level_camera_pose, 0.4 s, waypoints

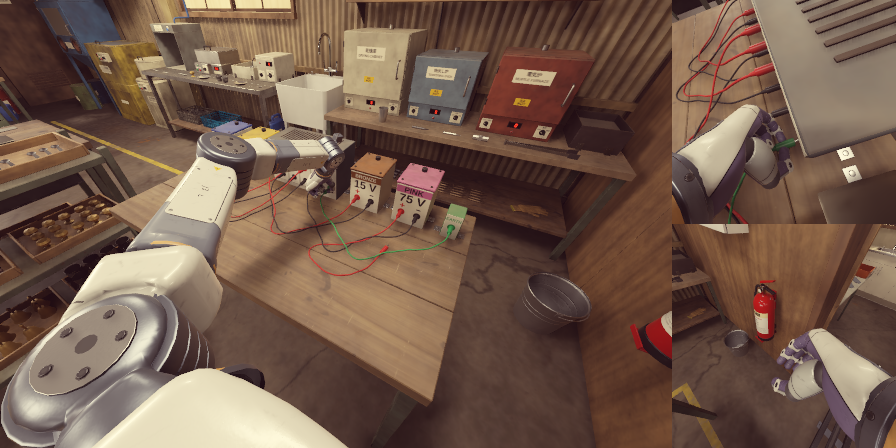R 522 245 107, 4 86 51, 100 0 -9, 22, tips 15 29 124, 21 65 126, 4 65 125, -12 66 122, -28 68 109. L -32 510 753, 38 90 20, 87 -28 -41, 1, tips 17 -35 105, 19 -56 108, 7 -45 63, -10 -43 56, -22 -42 51. Base. Head 39 41. Camera 548, 0 66 75, 100 0 0
R631561277504586551600500491022t500500500i500500500m500500500r500500500l500500500 L492628438538590520587472459001t500500500i500500500m500500500r500500500l500500500 B500500500 E500500

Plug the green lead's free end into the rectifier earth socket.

R631561277504586550600500491021 L495628441538590519587472459001t505476485i505521483r500501500l501501500 B500501500
